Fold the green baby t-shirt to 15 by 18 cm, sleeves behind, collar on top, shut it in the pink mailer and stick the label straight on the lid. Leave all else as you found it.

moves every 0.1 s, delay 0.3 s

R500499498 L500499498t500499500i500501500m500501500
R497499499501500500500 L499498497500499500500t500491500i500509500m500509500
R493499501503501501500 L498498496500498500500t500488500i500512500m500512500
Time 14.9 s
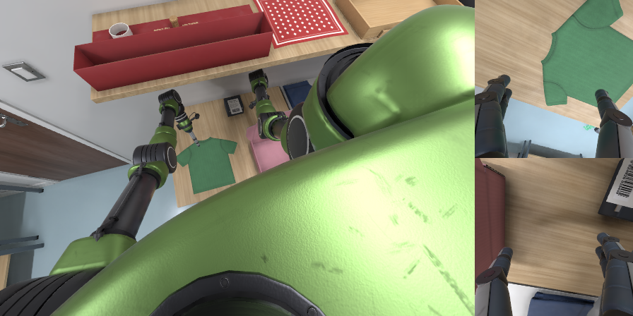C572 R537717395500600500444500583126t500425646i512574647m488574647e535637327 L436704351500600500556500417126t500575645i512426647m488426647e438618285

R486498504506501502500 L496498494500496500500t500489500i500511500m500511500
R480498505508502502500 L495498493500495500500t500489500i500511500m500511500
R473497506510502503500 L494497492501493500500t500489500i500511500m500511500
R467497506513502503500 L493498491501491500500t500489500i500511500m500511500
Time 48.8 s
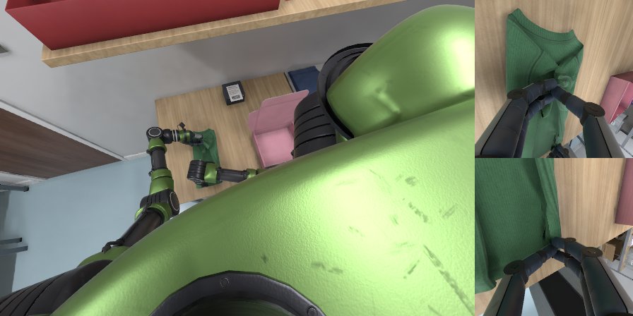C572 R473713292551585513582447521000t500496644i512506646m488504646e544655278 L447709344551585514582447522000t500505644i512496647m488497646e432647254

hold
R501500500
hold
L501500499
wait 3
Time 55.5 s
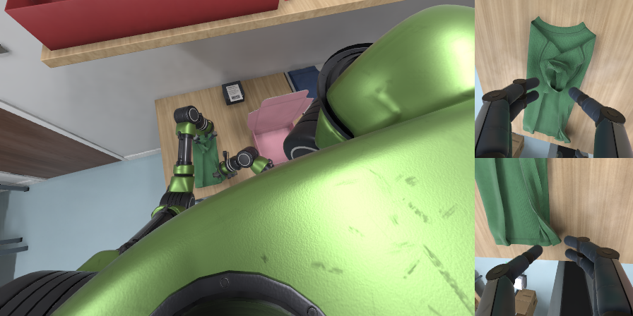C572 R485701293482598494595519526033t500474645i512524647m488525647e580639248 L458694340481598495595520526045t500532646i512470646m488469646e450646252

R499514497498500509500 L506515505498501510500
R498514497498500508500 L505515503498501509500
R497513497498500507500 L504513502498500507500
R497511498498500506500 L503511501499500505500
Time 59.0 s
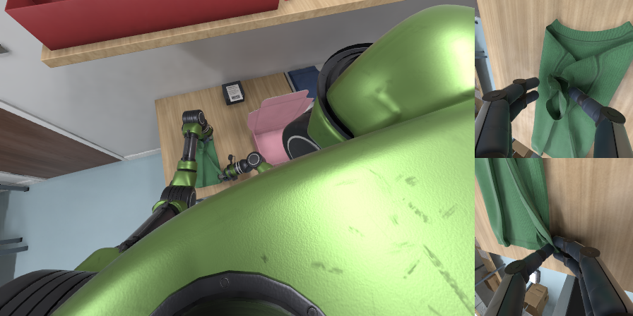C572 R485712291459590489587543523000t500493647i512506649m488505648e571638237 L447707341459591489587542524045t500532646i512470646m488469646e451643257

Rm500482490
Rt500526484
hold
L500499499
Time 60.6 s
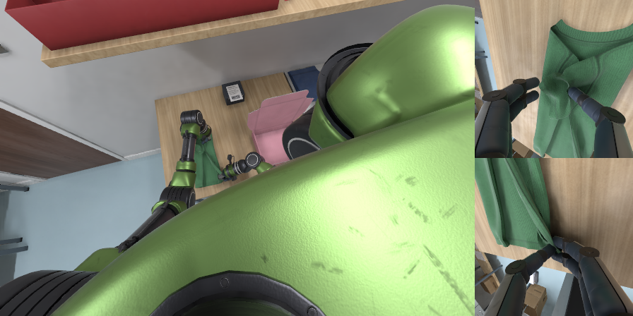C572 R485711291462592489589540524000t500495646i512505648m488502646e574638239 L445707341459591489587542524045t500532646i512470646m488469646e451644257

R493492498503500488500 L494499498
R492494498504500487500 L493499497
R490494497504500486500 L494500497
R489495496504500485500 L493500497
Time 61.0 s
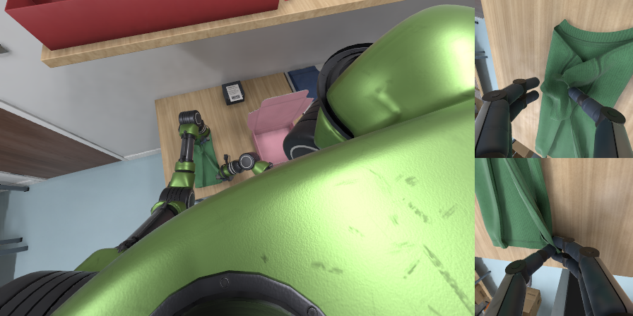C572 R483708291475597493593526525000t500495646i512505648m488502646e579639247 L443707340459591489587542524045t500532646i512470646m488469646e450644256

R488495496504501485500 L494499497
R488496496504501484500 L493499498
R487497496505500484500 L494499498
R487498496504500485500 L494499498
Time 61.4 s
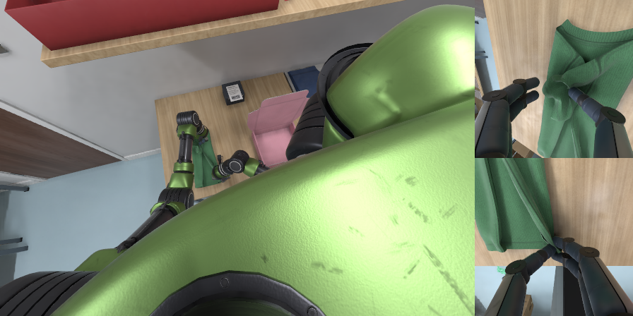C572 R480707290492600497596508526000t500495646i512505648m488502646e580642259 L441707340459591489587542524045t500532646i512470646m488469646e449644255

R488499496504500485500 L494499497
R488501496504500486500 L493499497
R489503496504500486500 L493500497
R489506496504500487500 L494500498
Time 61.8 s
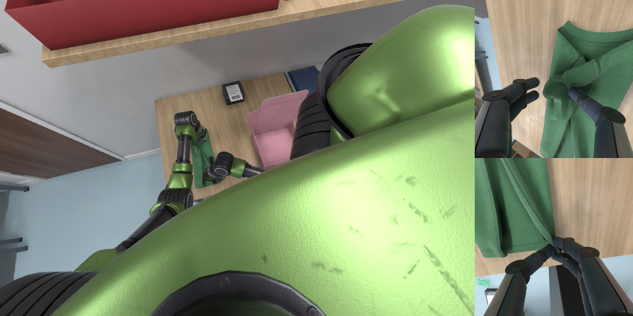C572 R476706289511599503596489526000t500495646i512505648m488502646e572647270 L439707339459591489587542524045t500532646i512470646m488469646e449644255

R490507496503500488500 L494500498
R493505497502500492500 L495499498
L496499498
L498499498
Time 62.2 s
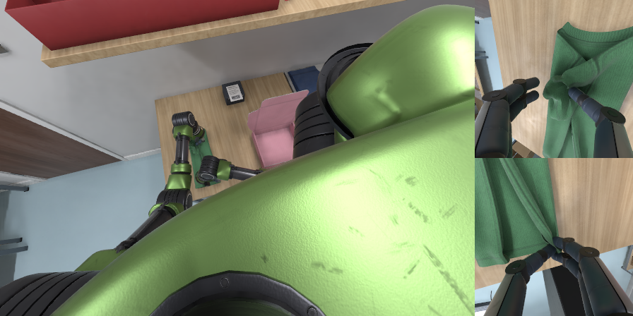C572 R473708289528596508593471525000t500495646i512505648m488502646e560651275 L437707339459591489587542524045t500532646i512470646m488469646e448645254

hold
hold
R500500499
hold
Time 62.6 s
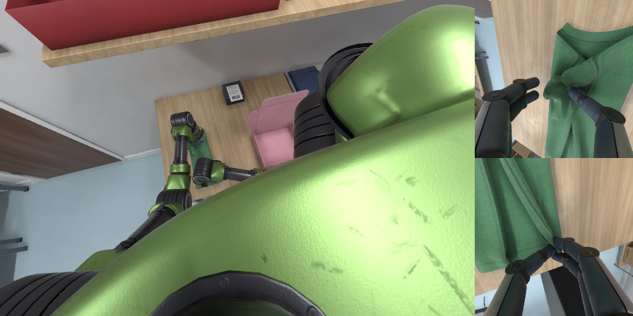C572 R468711289533594509591466523000t500495646i512505648m488502646e551654277 L432709340459591490588542523045t500532646i512470646m488469646e444647255

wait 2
L500497499501500499500t500495500i500504500m500504500
L500494499501500498500
L500491498501500496500t500497499i500502500m500502500
L500488498502500494500t500490497i500508498m500508499
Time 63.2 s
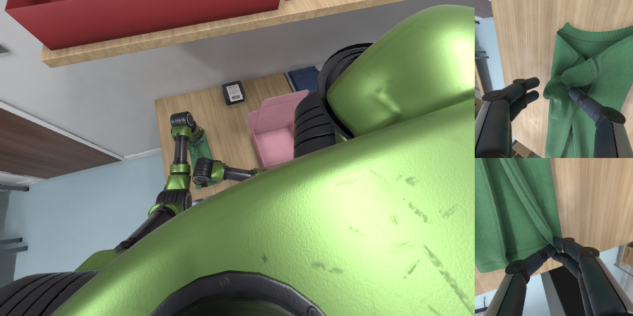C572 R468711289532594509591466523000t500495646i512505648m488502646e551654277 L432709340459591490588542523045t500532646i512470646m488469646e444647255

L500488498502500491500t500497499i500502500m500502500
L500489498503500488500t500492498i500506499m500505499
L498492498504500484500t500505502i500497501m500498501
L496494497505500481500
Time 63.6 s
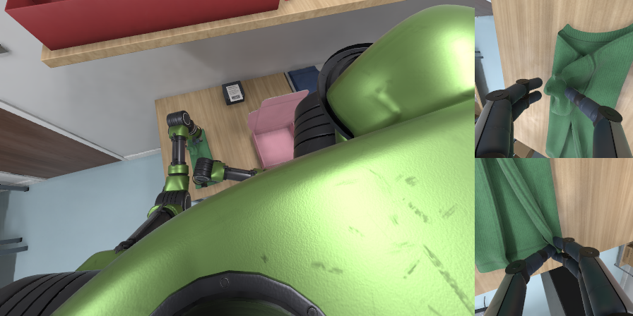C572 R471709288532594509591466524000t500495646i512505648m488502646e555652276 L435704338464593491590537524031t500523644i512476646m488475646e447645253

L494496496505499480500
L493497495505500479500
L491499494505500479500
L490499494506500479500
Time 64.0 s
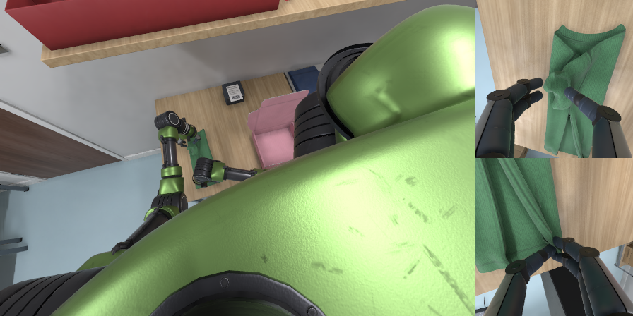C572 R471709288532594509591466524000t500495646i512505648m488502646e555652276 L435701338483599496595517526034t500526645i512475646m488475647e444646251

L490499494505500481500
L491499494505500484500
L493499495503500488500
L495499496502500491500
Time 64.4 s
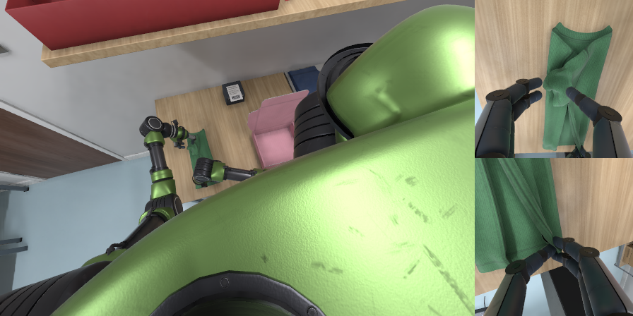C572 R468711289532594509591466523000t500495646i512505648m488502646e551654277 L429703338509600503596491525036t500527646i512474646m488474647e435649250

L497499498501500495500
hold
hold
hold
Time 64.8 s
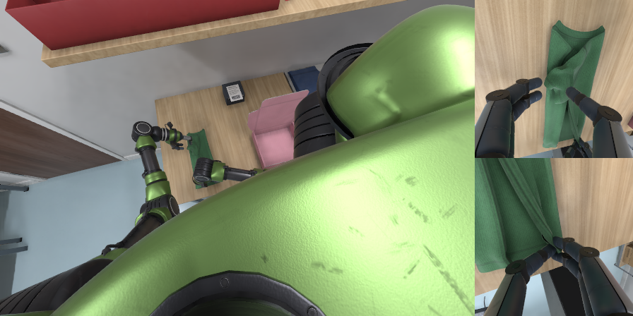C572 R468711289532594509591466523000t500495646i512505648m488502646e551654277 L427703336524597506594475524036t500527646i512474646m488474647e432649249

hold
hold
L502500499
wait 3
L500501499
